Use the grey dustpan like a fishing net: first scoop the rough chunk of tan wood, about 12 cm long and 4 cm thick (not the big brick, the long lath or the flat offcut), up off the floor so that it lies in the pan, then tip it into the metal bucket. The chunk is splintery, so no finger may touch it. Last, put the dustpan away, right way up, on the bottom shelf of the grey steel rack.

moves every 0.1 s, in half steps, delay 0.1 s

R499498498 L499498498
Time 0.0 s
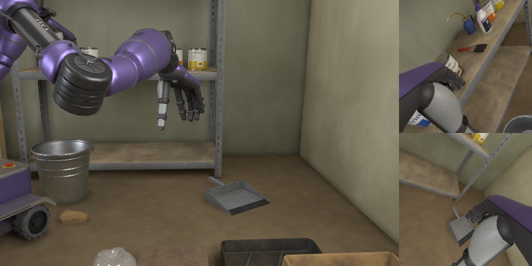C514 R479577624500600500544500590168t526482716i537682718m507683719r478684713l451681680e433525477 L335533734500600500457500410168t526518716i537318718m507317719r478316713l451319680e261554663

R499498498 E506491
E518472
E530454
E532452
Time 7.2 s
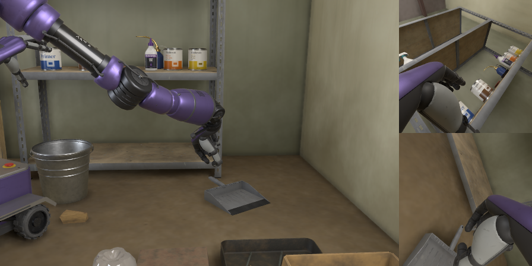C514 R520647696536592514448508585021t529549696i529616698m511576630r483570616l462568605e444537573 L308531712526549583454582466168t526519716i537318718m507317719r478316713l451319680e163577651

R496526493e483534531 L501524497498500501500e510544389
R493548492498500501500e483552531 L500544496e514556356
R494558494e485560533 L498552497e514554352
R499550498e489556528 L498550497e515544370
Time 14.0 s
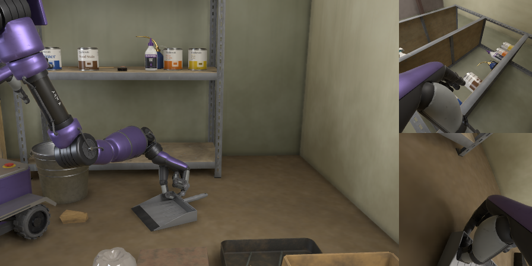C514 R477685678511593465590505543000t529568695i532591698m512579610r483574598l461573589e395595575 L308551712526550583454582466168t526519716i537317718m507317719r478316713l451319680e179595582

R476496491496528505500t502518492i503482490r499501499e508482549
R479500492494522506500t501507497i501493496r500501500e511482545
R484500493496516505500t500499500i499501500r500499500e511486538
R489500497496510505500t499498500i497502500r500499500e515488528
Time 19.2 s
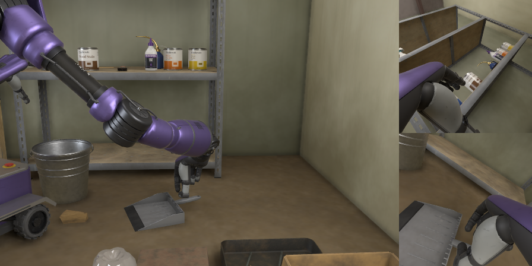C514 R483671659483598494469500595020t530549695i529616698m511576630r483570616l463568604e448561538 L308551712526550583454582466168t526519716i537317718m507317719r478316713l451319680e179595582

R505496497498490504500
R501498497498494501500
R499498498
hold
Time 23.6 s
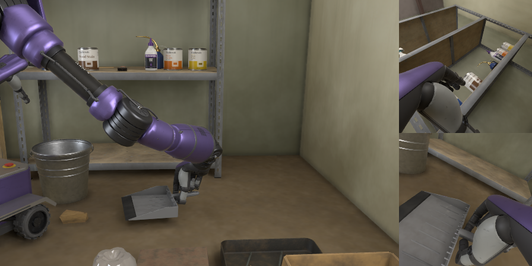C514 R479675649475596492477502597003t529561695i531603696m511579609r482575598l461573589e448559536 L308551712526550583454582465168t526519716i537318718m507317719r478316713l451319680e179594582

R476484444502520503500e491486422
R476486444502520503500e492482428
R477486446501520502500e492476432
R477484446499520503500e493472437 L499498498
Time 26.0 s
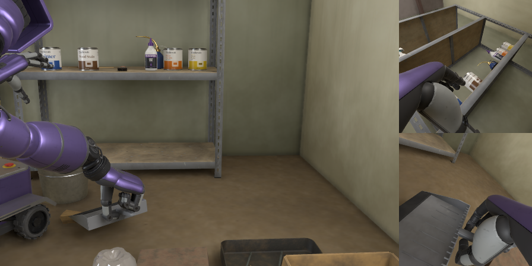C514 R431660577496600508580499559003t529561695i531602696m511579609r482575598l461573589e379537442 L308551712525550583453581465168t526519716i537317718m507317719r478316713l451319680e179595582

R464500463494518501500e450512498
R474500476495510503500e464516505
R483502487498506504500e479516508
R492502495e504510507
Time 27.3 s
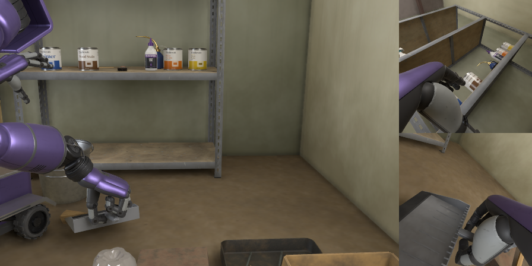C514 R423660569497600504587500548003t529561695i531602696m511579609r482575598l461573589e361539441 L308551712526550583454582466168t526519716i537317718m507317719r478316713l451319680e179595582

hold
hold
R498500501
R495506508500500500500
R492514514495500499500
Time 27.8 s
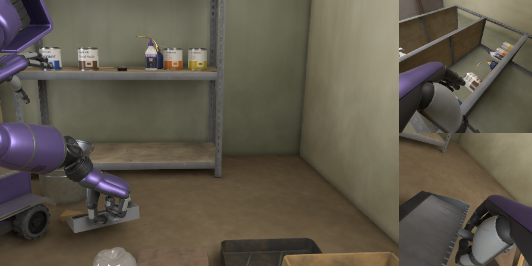C514 R423661569497600504587501548003t529561695i531602696m511579609r482575598l461573589e360539441 L308551712526550583454582466168t526519716i537317718m507317719r478316713l451319680e179595582

R491520520492500495500
R488524523491500496500
R488526526491500496500
R486524527493500497500
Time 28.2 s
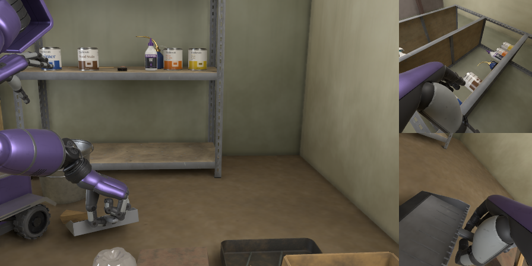C514 R422665572500600499588501548003t529561695i531602696m511579609r482575598l461573589e358548446 L308551712526550583453582465168t526519716i537317718m507317719r478316713l451319680e179595582

R481518530495502499500
R476508538497502499500e493552544
R470500544497502499500e492550545
R465496547e486548546
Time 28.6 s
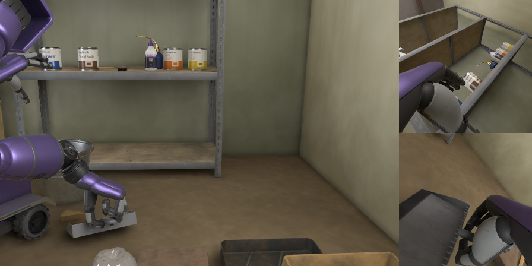C514 R419670578503600492588501547003t530561695i531602696m511579609r482575598l461573589e354560455 L308551712526550583453582465168t526519716i537317718m507317719r478316713l451319680e179595582

R464492552501502502500e485548549
R466494556501502502500e489552556
R469492561500502500500e492554561
R469492565498500501500
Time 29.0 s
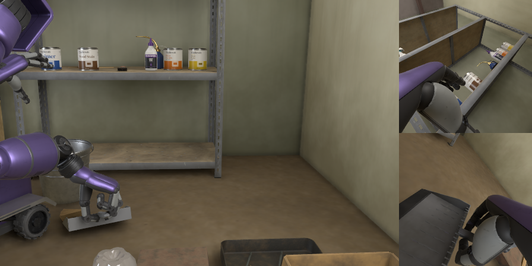C514 R411669590504599491589501545003t529561695i531603696m511579609r482575598l461573589e348569464 L308551712526550583454582466168t526519716i537317718m507317719r478316713l451319680e179595582

R472490570498498501500
R475492571498498501500e520554572
R478494572498496501500e547550567
R483494569498494501500e550544564
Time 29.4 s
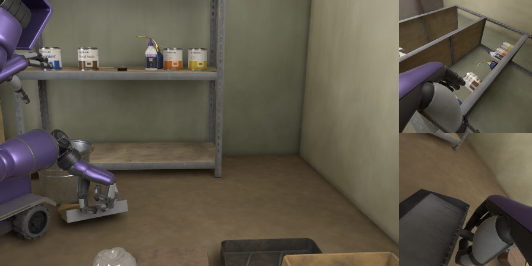C514 R404668605505599488590501544003t529561695i531602696m511579609r482575598l461573589e346581478 L308551712526550583454582465168t526519716i537317718m507317719r478316713l451319680e179595582

R487494568501492502500e535538563
R489494567502492503500e524536563
R490496564502492503500e517534564
R492494553502492503500e513526553
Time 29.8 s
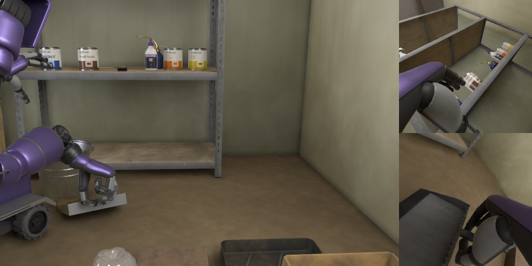C514 R401667620507599486587501548003t529561695i531602696m511579609r482575598l461573589e353589490 L308551712526550583454582466168t526519716i537317718m507317719r478316713l451319680e179595582

R495494538501494502500e510518540
R497496518e509508523
R499498505
hold
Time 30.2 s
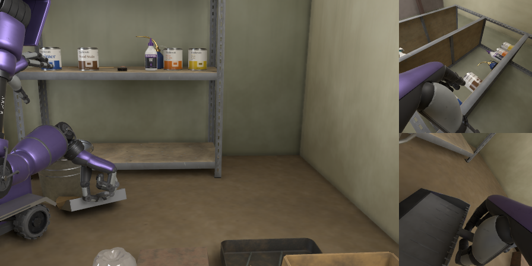C514 R400667629507599485585502552003t529561695i531602696m511579609r482575598l461573589e354593499 L308551712526550583454582465168t526519716i537318718m507317719r478316713l451319680e179595582

hold
R512492435500496500500
R525488373497494499500e526438391
R521492394500496500500e524444408
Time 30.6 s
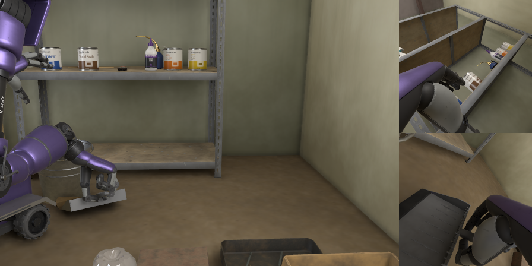C514 R400667628506599486585502553003t530561695i531602696m511579609r482575598l461573589e355590493 L308551712526550583454582465168t526519716i537317718m507317719r478316713l451319680e179595582

R505496462e513482476
R462502546e479540566
R416506618e443580639
R413506627e440580650
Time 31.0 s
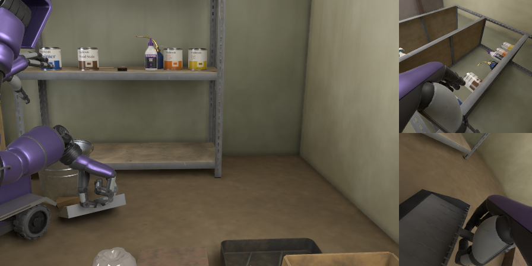C514 R400666615506599487584502555003t530561695i531602696m511579609r482575598l461573589e357584483 L308551712526550583454582466168t526519716i537317718m507317719r478316713l451319680e179595582

R450498572e471542592
R486498520
hold
R501500497
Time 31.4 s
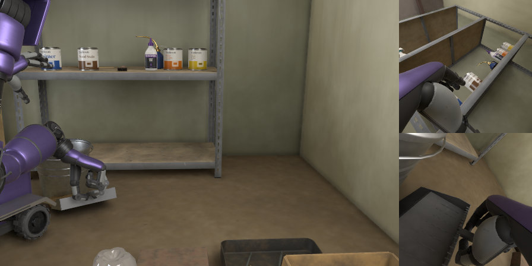C514 R389667632509598483584502554003t529561695i531602696m511579609r482575598l461573589e348594502 L308551712526550583454582466168t526519716i537317718m507317719r478316713l451319680e179594582

hold
R500498500
R503504498505500504500e517500501
R505514492509500507500e533494489
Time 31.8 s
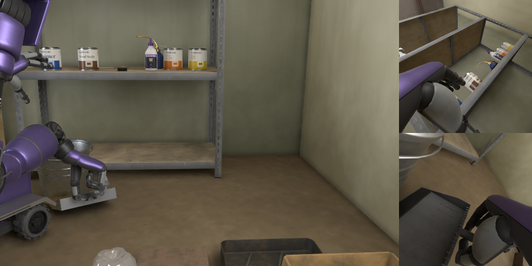C514 R389667631507599485584502555003t529561695i531602696m511579609r482575598l461573589e349594500 L308551712526550583454582466168t526519716i537317718m507317719r478316713l451319680e179595582

R509528488512500509500e536488474
R511538487516500511500e530482464
R509542488519500512500e522480463
R507538491519500512500e518480468
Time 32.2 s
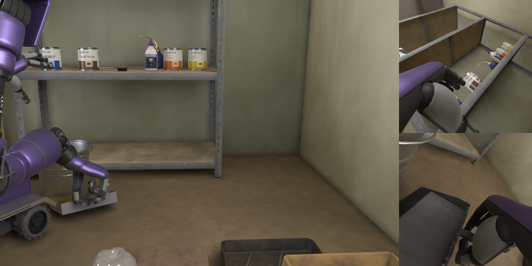C514 R390673630501600492583504555003t529561695i531602696m511579609r482575598l461573589e355590493 L308551712526550583454582465168t526519716i537318718m507317719r478316713l451319680e179595582

R499528498517500509500e510486482
R495520503512500504500e504496500
R492514507507500503500e498504508
R494508506505500501500e497506511
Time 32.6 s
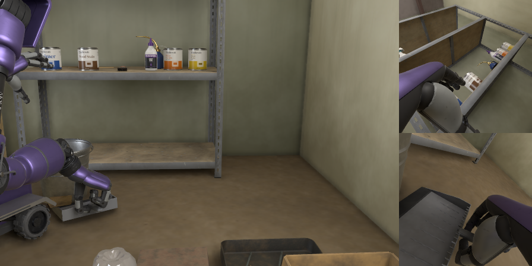C514 R390681630493600503583504556003t529561695i531602696m511579609r482575598l461573589e358587487 L308551712526550583454582466168t526519716i537317718m507317719r478316713l451319680e179595582

Re500506512
R498500501
hold
hold
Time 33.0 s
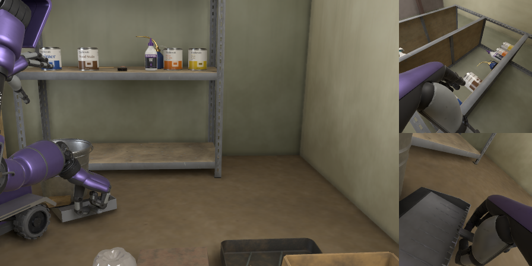C514 R389682631493600505583503556003t529561695i531602696m511579609r482575598l461573589e358587486 L308551712526550583454582466168t526519716i537317718m507317719r478316713l451319680e179595582

R501496497501500502500
R502496496502500503500
R506498494504500507500
R508500493505500509500
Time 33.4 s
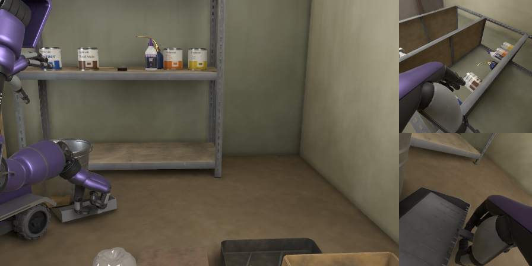C514 R389682631492599506583504556003t529561695i531602696m511579609r482575598l461573589e358586486 L308551712526550583454582466168t526519716i537317718m507317719r478316713l451319680e179595582

R509498492506500510500
R509496492507502512500
R512494493508500514500
R516492492508500514500
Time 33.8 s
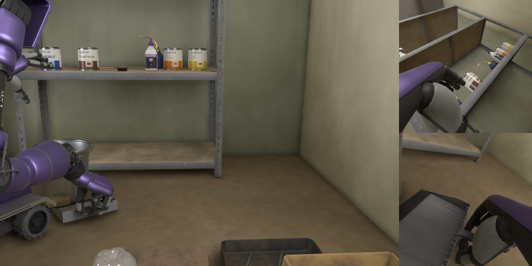C514 R390682630486599509583507556003t529561695i531602696m511579609r482575598l461573589e363584482 L308551712526550583454582466168t526519716i537317718m507317719r478316713l451319680e179595582

R519486493508500514500
R521482492508498514500e560480487
R520482495511498514500e565476487
R520486495511498514500e563474488
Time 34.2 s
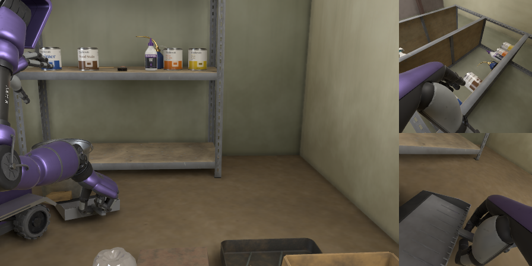C514 R394680629475596514581513557003t530561695i531602696m511579609r482575598l461573589e373580478 L308551712526550583454582466168t526519716i537317718m507317719r478316713l451319680e179595582

R519486493509498515500e558476491
R518486494508498514500e551478493
R511488496508500509500e540484497
R508490498507500508500t502521491i503482491e526490501
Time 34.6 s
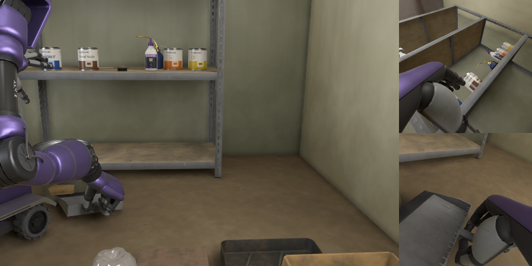C514 R396678628466592518579517559003t530561695i531602696m511579609r482575598l461573589e384574475 L308551712526550583454582466168t526519716i537318718m507317719r478316713l451319680e179595582

Re515498505
Re510502508
R500498500503502501500e507504508
R500496500e510502508
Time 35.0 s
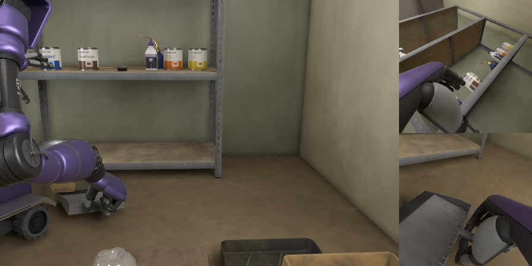C514 R398677628463591520578519560003t530561695i531602696m511579609r482575598l461573589e387572474 L308551712526550583454582466168t526519716i537318718m507317719r478316713l451319680e179594582

Re509502507
hold
hold
R495498496502502503500
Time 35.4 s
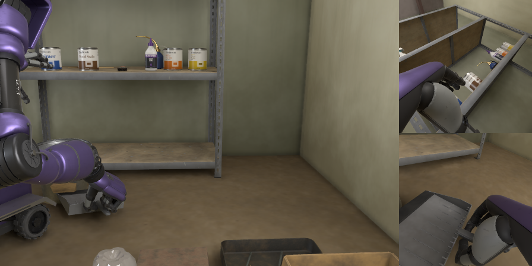C514 R398677628463591520578518560003t530561695i531602696m511579609r482575598l461573589e387572474 L308551712526550583454582465168t526519716i537318718m507317719r478316713l451319680e179595582

R489500490503506505500
R482502481501510506500
R474502476501514506500
R471504475500514504500
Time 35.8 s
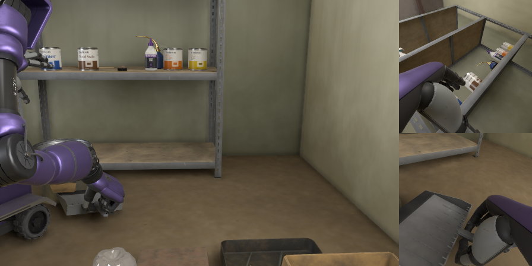C514 R396678626462590521580520556003t530561695i531602696m511579609r482575598l461573589e383572472 L308551712526550583454582465168t526519716i537317718m507317719r478316713l451319680e179595582

R471504478499514505500
R470502485500514507500e453510503
R470500492501512506500e457510507
R471502499501510506500e462512511
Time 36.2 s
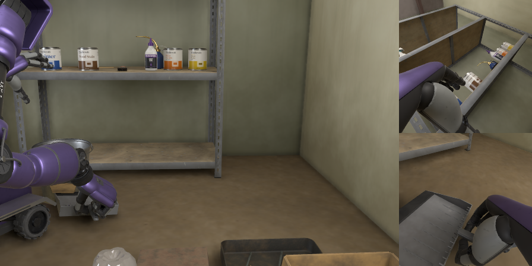C514 R389679621462589524585524547003t530561695i531602696m511579609r482575598l461573589e369573470 L308551712525550583454582465168t526519716i537317718m507317719r478316713l451319680e179595582

R473502505501508506500e467516515
R478500506502506503500e479514515
R486498504502504503500e491510512
Re502504508
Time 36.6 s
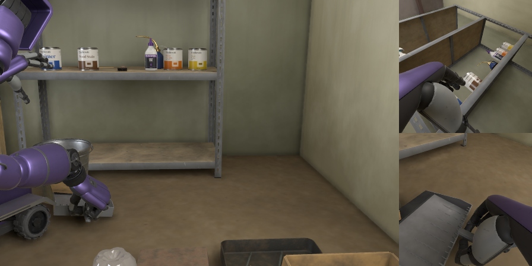C514 R384680622461589526587526541003t530561695i531602696m511579609r482575598l461573589e359576471 L308551712525550583453581465168t526519716i537318718m507317719r478316713l451319680e179595582

Re510502506
Re512502504
Re510504506
Re510504506
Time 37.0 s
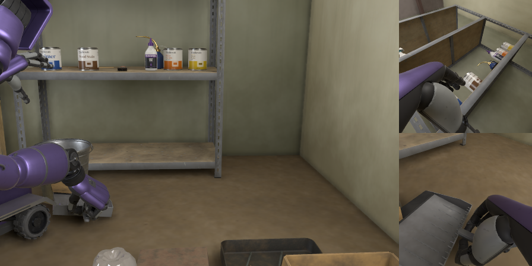C514 R383680622461588526587527540003t530561695i531602696m511579609r482575598l461573589e358576471 L308551712526550583454582465168t526519716i537317718m507317719r478316713l451319680e179595582

R500496500504500500500e509500504
Re510502506
R504494500
R512494500507496503500
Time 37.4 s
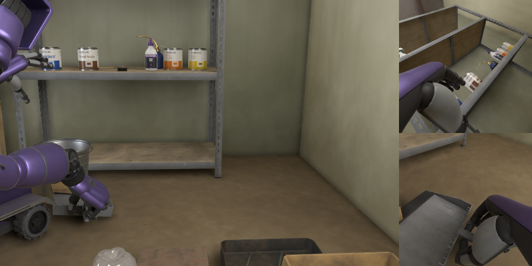C514 R383680622461588526588526540003t530561695i531602696m511579609r482575598l461573589e359576471 L308551712526550583454582466168t526519716i537317718m507317719r478316713l451319680e179594582

R522488501510492506500
R532486502511488507500
R540484504513486506500
R542482508513484506500
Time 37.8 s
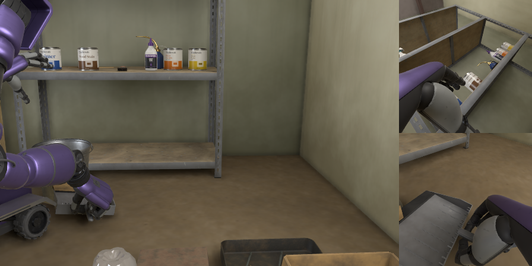C514 R387678623458586528585526546003t530561695i531602696m511579609r482575598l461573589e369573469 L308551712526550583454582466168t526519716i537317718m507317719r478316713l451319680e179594582

R543478509514484508500
R546474510514486508500
R547466509514488508500
R547458512514488508500t501521490
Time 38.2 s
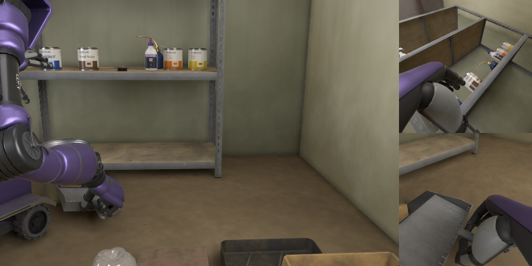C514 R395675625451582529577526558003t530561695i531602696m511579609r482575598l461573589e393565468 L308551712526550583454582466168t526519716i537318718m507317719r478316713l451319680e179594582

R547452512514490508500
R545450513513492506500
R545448513513492506500
R545448513512490509500
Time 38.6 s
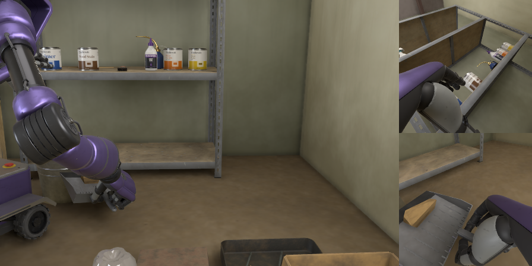C514 R405665628445577531571524566003t530561695i531602696m511579609r482575598l461573589e416552470 L308551712526549583454582466168t526519716i537317718m507317719r478316713l451319680e179594582

R543448514512490509500
R541448515511492507500
R538454512510492506500
R533458513510492506500
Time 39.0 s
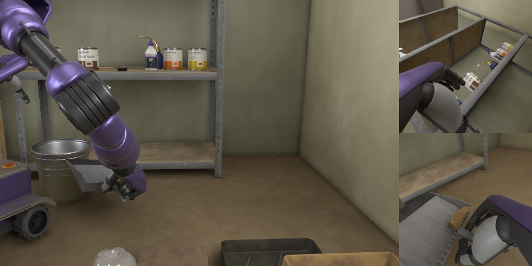C514 R413655631439572533565522573003t530561695i531603696m511579609r482575598l461573589e439534477 L308551712526549583454582466168t526519716i537317718m507317719r478316713l451319680e179594582

R527466510508494505500
R517474506505498504500
R510482501504498502500
R506486499
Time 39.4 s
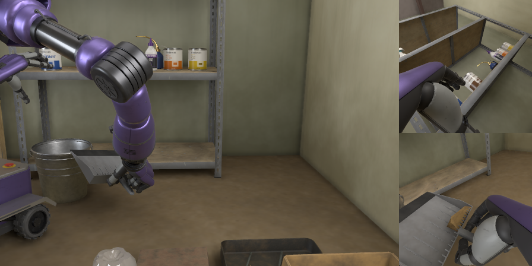C514 R419648634435568534561520577003t530561695i531603696m511579609r482575598l461573589e456517489 L308551712526550583454582466168t526519716i537317718m507317719r478316713l451319680e179594582

R504484502503498501500
R496484505
R503482505504498502500
R502484496
